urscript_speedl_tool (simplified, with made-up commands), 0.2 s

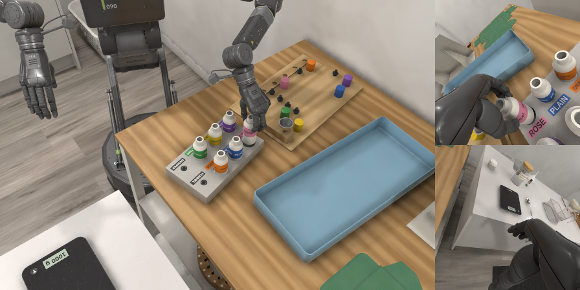R -446 765 800, 0 100 0, 22 0 -98, 96, tips 15 -12 123, 21 106 124, 4 106 125, -13 107 122, -28 104 102. L 111 948 880, 0 100 0, -57 0 82, 38, tips 15 -20 124, 24 -72 125, 7 -73 125, -10 -43 56, -22 -41 51. Base. Camera 1081, 0 77 64, 100 0 0

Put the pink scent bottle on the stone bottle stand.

right: speedl(in_tool([0.000, 0.000, 0.000, 0.00, 0.00, 0.00]), a=5)
right: rq_move(0)
right: set_thumb([0.000, 0.000, 0.000])
right: set_index([0.000, 0.000, 0.000])
right: set_middle([0.000, 0.000, 0.000])
right: set_ring([0.000, 0.000, 0.000])
right: set_little([0.000, 0.000, 0.000])
left: speedl(in_tool([0.003, -0.003, 0.023, 0.02, -0.04, 0.00]), a=5)
left: rq_move(194)
left: set_thumb([0.000, 0.000, 0.000])
left: set_index([0.000, 0.000, 0.000])
left: set_middle([0.000, 0.000, 0.000])
left: set_ring([0.000, 0.000, 0.000])
left: set_little([0.000, 0.000, 0.000])
set_base([0.000, 0.000, 0.00])
